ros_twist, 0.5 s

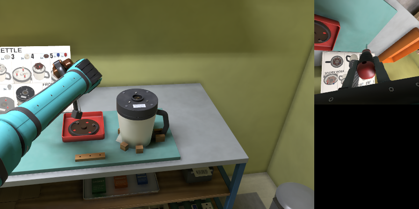R 472 -216 225, 61 33 -72, -34 93 14, 31. Base. Camera -412 10 811, 67 -51 -54, -57 -82 7

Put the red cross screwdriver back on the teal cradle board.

twist: {linear: {x: 0.003, y: 0.068, z: -0.123}, angular: {x: -0.12, y: -0.23, z: 0.83}}
gripper: {position: 0.022}
cmd_vel: {linear: {x: 0.000, y: 0.000}, angular: {z: 0.000}}
